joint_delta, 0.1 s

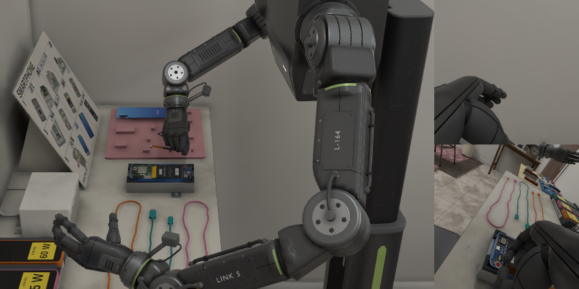R joints -16 57 -18 102 93 -59 -71, 282 -276 64, -19 9 -98, 27 96 4, 1, tips 14 28 91, 15 47 92, 5 36 58, -8 34 51, -18 34 47. L joints 6 49 -31 78 19 47 114, 511 270 249, 30 -94 17, -91 -34 -23, 81, tips 13 10 103, 18 -89 104, 3 -89 105, -11 -90 102, -24 -88 86. Torso joints 879. Base. Camera 450 1328 971, -13 -87 -48, -99 14 3

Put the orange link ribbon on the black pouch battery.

R570468442496460446491499t501503498i500498498m500500500r500500500l500500500 L500500500500500500500500 B500500500
